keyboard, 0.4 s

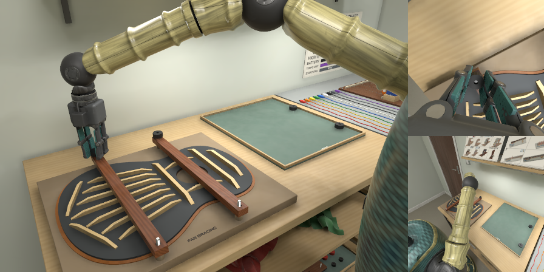R -321 422 775, 0 100 0, 98 0 -20, 27. Base. Camera 501, -1 45 90, 100 2 0

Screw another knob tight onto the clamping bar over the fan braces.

> s1 e1 z17
